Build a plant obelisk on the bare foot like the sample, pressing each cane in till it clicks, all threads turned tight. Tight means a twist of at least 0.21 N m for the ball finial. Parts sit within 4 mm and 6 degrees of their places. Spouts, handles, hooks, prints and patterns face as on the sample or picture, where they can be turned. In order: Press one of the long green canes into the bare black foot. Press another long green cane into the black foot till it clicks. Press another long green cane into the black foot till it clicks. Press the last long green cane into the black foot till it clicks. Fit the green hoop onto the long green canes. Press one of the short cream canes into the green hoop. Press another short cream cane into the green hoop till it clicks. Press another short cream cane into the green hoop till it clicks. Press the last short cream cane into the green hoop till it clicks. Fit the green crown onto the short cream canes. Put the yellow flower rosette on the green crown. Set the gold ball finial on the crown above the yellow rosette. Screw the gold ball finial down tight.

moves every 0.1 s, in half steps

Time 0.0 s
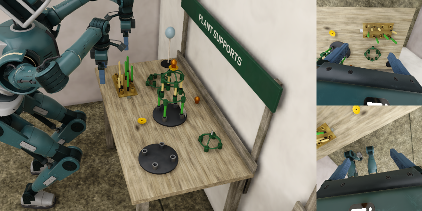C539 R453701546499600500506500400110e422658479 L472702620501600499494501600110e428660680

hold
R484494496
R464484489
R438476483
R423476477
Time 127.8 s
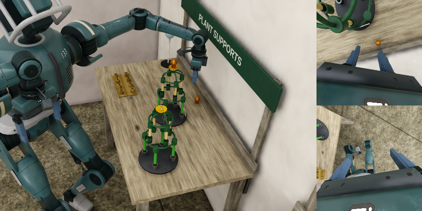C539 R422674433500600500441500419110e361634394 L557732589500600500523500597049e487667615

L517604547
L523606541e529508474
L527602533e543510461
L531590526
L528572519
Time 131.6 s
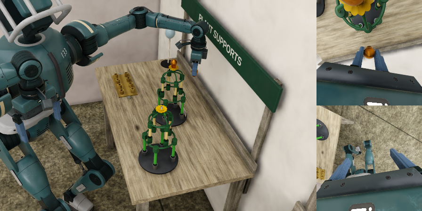C539 R423674433500600500441500419110e361634394 L553712576500600500517500599029e488665614

Re498500500 L470430422500468500500e519482482
L464438419500468502500e520478478
L461444416500466500500
L455452415500466500500
L452460412500466500500
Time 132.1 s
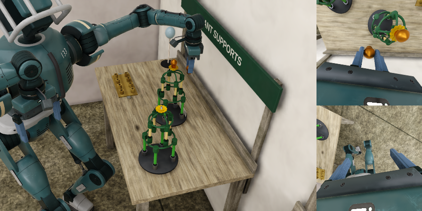C539 R422674433500600500441500419110e361634394 L543696555501600500488500599029e494661608

L448466409498466500500
L446474408498466501500
L446480408500466502500e527474459
L444488408500466500500
L445494406500466500500
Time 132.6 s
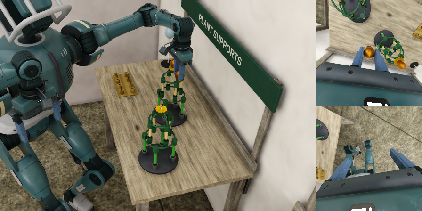C539 R423674433500600500441500419110e361634394 L529690531500600500459500591029e500655598

L445502404498466500500
L450508403498466500500
L455516407500468500500e527480431
L459520407500468500500e524478428
L470518421498474500500
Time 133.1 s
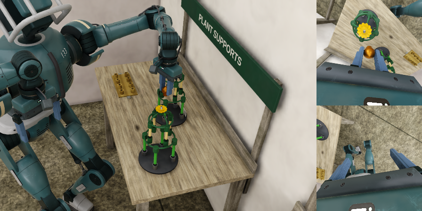C539 R423674433500600500441500419110e361634394 L516692507500600500434500575029e507650580

L481514442498480500500
L493508469
L499504489500496500500
hold
hold
L500500500
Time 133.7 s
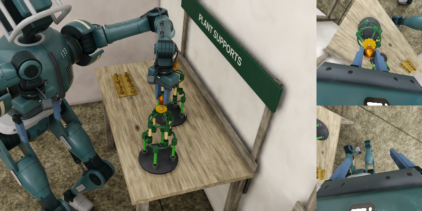C539 R422674433500600500441500419110e361634394 L513695499500600500428500569029e509649573

L499508498
L497516497
L499520498
L500518498
L500516500
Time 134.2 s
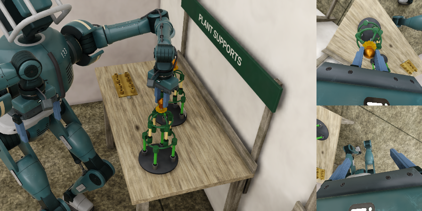C539 R422674433500600500441500419110e361634394 L513698498500600500428500569029e510650573

L500514500
L500510500
L500510500
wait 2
L500508500500544500500
L500506500500590500500
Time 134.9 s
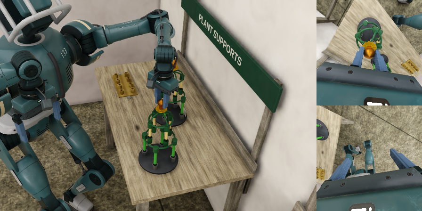C539 R422674433500600500441500419110e361634394 L513699498500600500435500576029e510651573

L500504500500612500500
L500504500500614500500e500504498
L500502498500614502500
L500502498500616502500
L500502498500616502500
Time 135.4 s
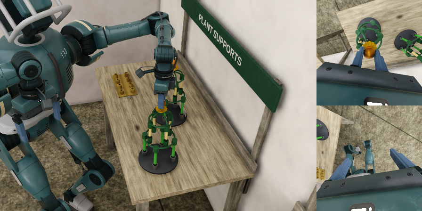C539 R422674433500600500441500419110e361634394 L513699498500600500528500596029e510653573

L500502498500616502500e501508502
L499502498500614502500
L499502498500614502500
L499502498500614502500e502508500
L498502500500614502500
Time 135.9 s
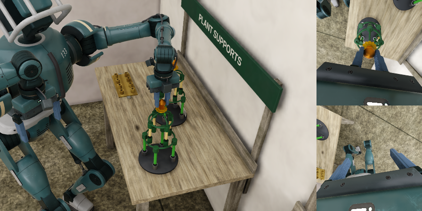C539 R423674433500600500441500419110e361634394 L513699498500600500596500527029e511655572

L498502500500614502500
L498504500500614502500e500504500
L498504500500614502500
L498502500500614502500
L498502500501614502500
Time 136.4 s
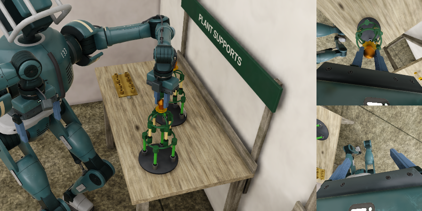C539 R422674433500600500441500419110e361634394 L513699498501600499574499432029e511657573

L498502500501614502500e501502496
L498504500501614502500
L500504500500614502500
L500504500500612502500
L500502500501614502500e501502496
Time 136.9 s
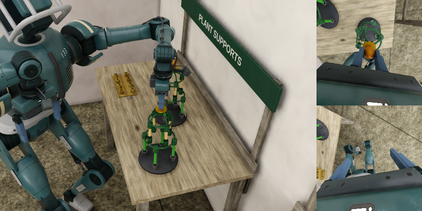C539 R422674433500600500441500419110e361634394 L513699498500600499482499402029e511658572

L498502500502614500500
L500502500500614500500
L500504500500612500500
L500502500502598500510
L500502500502524500509e500496500
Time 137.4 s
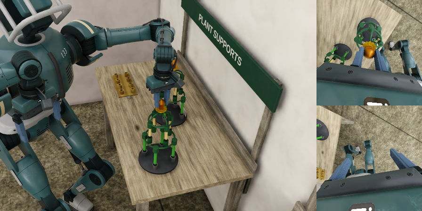C539 R422674433500600500441500419110e361634394 L513699498500600500409500460031e511660572

L502500500500442500500
L502496500498396500500
L500498500500386498500
L500500500500386498500e499488498
L500500498500386500500
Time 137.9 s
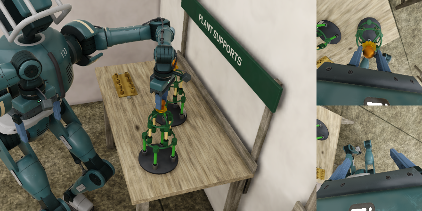C539 R422674433500600500441500419110e361634394 L513699498500600500462500407038e511658572

L500498500500384500500
L500500500500386500500
L500500500500386500500e499494504
L500500500500386500500
L500500500500386498500
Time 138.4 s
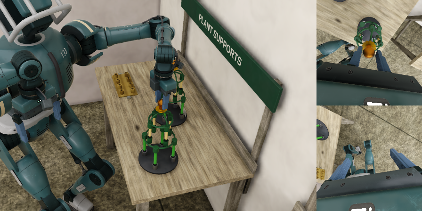C539 R422673433500600500441500419110e361634394 L513699498500600499559500419038e511657573

L500502500500386498500e498490500
L500500500500386500500
L500498500500386500500
L500498500500386500500
L500500500500386500500e498488500
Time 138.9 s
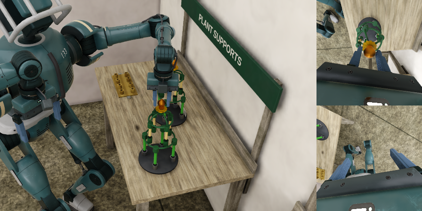C539 R423674433500600500441500419110e361634394 L513699498500600500600500508038e511655573

L500500500500386500500
L500500500500386500500
L500500500500386500500
L500500500500386498500
L500500500500386498500e498488501
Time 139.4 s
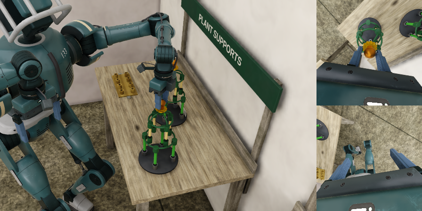C539 R423674433500600500441500419110e361634394 L513699498500600500546500589038e510654573

L500500500500386500500
L500500500500386500500
L500500500500384500500
L500500500500384500500e498490501
L500500500500386500500
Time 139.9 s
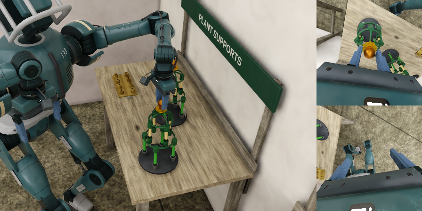C539 R423674433500600500441500419110e361634394 L513699498500600500448500586038e510651573

L500500500500388498500
L500500500500394498500
L500500500500430500500
L500500500500472500500
hold
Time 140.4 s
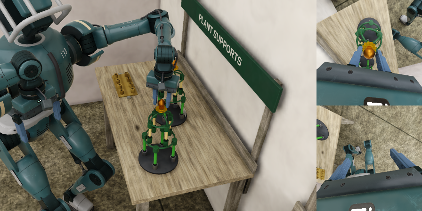C539 R422674433500600500441500419110e361634394 L513699498500600500405500531038e510651573

hold
L500500500500546500488e500498502
L500500500500592500500
L500500500500614502500
L500502500500614502500e501508502
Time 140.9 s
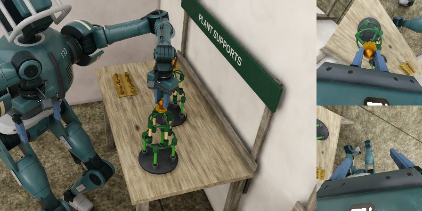C539 R422674433500600500441500419110e361634394 L513699498500600500432500574030e510651573

L500502500500614502500
L500502500500614500500
L500502500500614500500e500504498
L500502500500614500500
L500502498500614500500
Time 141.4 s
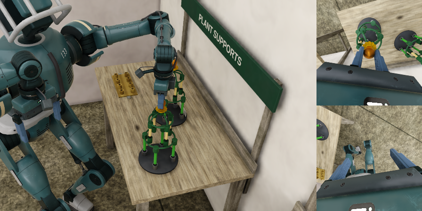C539 R422674433500600500441500419110e361634394 L513699498500600500527500596030e510653573

L500502498500614502500
L500502498500614502500
L500502498500616500500e500502498
L500502498500616500500
L499502498500614502500
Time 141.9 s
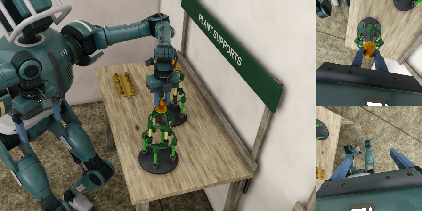C539 R422674433500600500441500419110e361634394 L513699498500600500596500528030e510655573

L500502498500614502500
L498502500500614502500e501506502
L498502500500616502500
L499502498500616502500
L500502498500614502500e500504498
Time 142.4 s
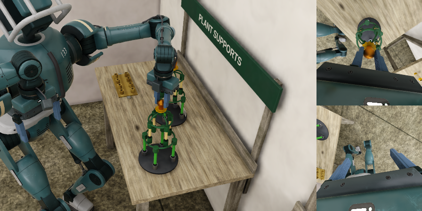C539 R422674433500600500441500419110e361634394 L513699498500600500574500433030e511657572

L498502500500614502500
L498502500500614502500
L498502500500614502500
L500502500500616502500e500504498
L500502500500616500500
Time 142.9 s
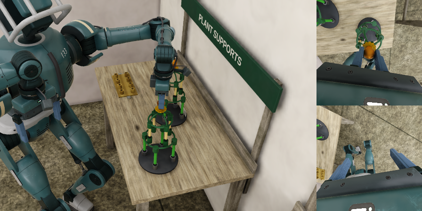C539 R423674433500600500441500419110e361634394 L513699498500600500482500402030e511658572

L500502500500614500500
L500502500500614500500
L500502500500614502500e500502500
L500502500500600500510
L500502500500524500509
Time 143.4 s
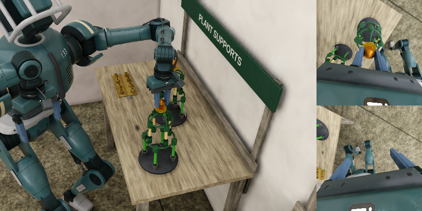C539 R422674433500600500441500419110e361634394 L513699498500600500408500461030e511659572

L500502500500442500500
L500502500500396500500e499494504
L498502500500386500500
L498502500500384500500
L500500500500384498500
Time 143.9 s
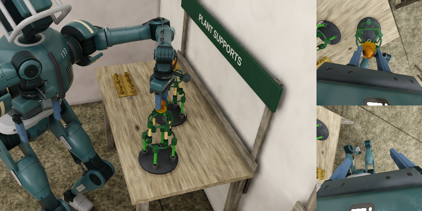C539 R422674433500600500441500419110e361634394 L513700498500600500461499408039e511659572

L502498500500386498500e498488500
L500498500500386498500
L500498500500386500500
L500500500500386500500
L500500500500386500500e500494502
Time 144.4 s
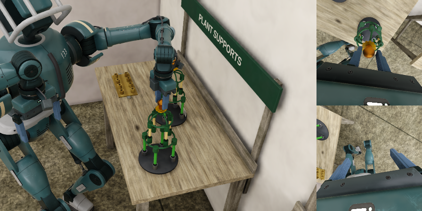C539 R423674433500600500441500419110e361634394 L513699498500600500558500419039e511657572

L500500500500386500500
L500500500500386500500
L500502500500386498500e498488500
L500500500500386498500
L500498500500386500500
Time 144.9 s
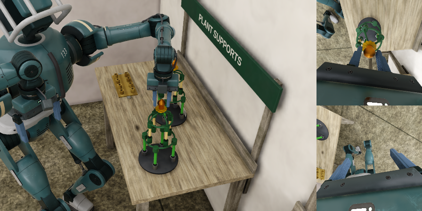C539 R422674433500600500441500419110e361634394 L513699498500600500600500507039e510655573

L500500500500386500500
L500502500500386500500
L500500500500386500500e498490501
L500500500500386500500
L500500500500386498500
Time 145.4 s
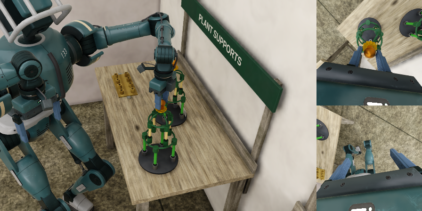C539 R422674433500600500441500419110e361634394 L513699498500600500547500588039e510653573

L500500500500386498500
L500500500500386500500e498488501
L500500500500386500500
L500500500500386500500
L500500500500386500500
